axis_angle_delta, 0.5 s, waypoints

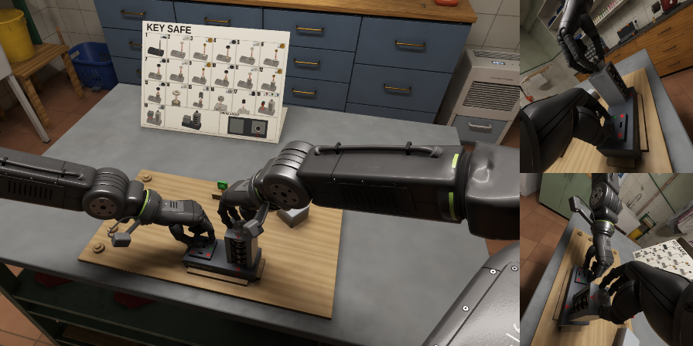R 452 -43 141, 0 0 -100, 45 89 0, 23, tips 6 22 103, 22 58 105, 2 58 105, -8 34 48, -18 34 43. L 454 41 59, -2 -31 -95, -48 84 -27, 0, tips 13 -35 101, 13 -58 106, 5 -37 62, -8 -34 54, -18 -34 48. Base. Camera 82 -174 638, 70 18 -69, 24 -97 -1

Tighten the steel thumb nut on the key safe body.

right position: 0.4 -1.6 2.7; rotation: 0.44 0.67 -0.59 1.9; gripper: 3.5; thumb: 0.6 -0.6 0.1; index: -0.2 0.5 0.0; middle: 0.4 0.5 0.0; ring: 0.0 0.1 0.6; little: 0.1 -0.1 0.5
left position: 0.0 0.1 2.5; rotation: 0.89 0.46 0.02 0.8; gripper: 2.4; thumb: -0.1 1.9 0.4; index: 0.0 -0.1 0.0; middle: 0.0 0.0 0.0; ring: 0.0 0.0 0.1; little: 0.0 0.1 0.1
base: 0.0 0.0 0.0
